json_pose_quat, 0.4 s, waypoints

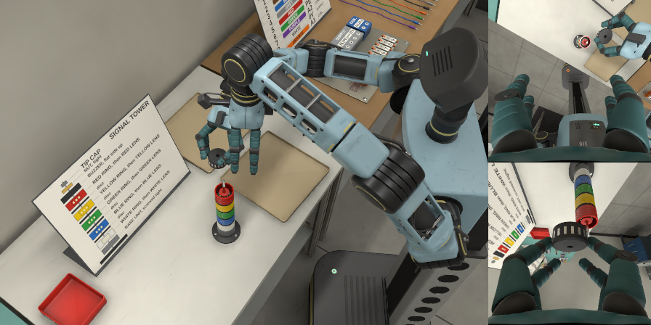R 556 -14 300, 23 60 -77, -94 35 0, 44, tips 19 -30 131, 19 31 131, -19 22 130, -19 -22 130. L 469 100 515, 0 0 -100, 0 -100 0, 112, tips 19 66 131, 19 -66 131, -19 -66 131, -19 66 131. Base. Camera 421 740 1331, 5 -58 -81, -100 -9 0
{"right": {"position": [0.556, -0.014, 0.300], "rotation": [0.280, -0.536, 0.773, 0.192], "gripper": 0.044, "thumb": [0.019, -0.030, 0.131], "index": [0.019, 0.031, 0.131], "middle": [-0.019, 0.022, 0.130], "ring": [-0.019, -0.022, 0.130]}, "left": {"position": [0.469, 0.100, 0.515], "rotation": [0.000, -1.000, 0.000, 0.001], "gripper": 0.112, "thumb": [0.019, 0.066, 0.131], "index": [0.019, -0.066, 0.131], "middle": [-0.019, -0.066, 0.131], "ring": [-0.019, 0.066, 0.131]}, "base": [0.000, 0.000, 0.000]}

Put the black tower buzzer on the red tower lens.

{"right": {"position": [0.535, 0.042, 0.311], "rotation": [0.274, -0.563, 0.752, 0.206], "gripper": 0.029, "thumb": [0.019, -0.025, 0.130], "index": [0.019, 0.023, 0.130]}, "left": {"rotation": [-0.001, -1.000, 0.000, 0.001]}}
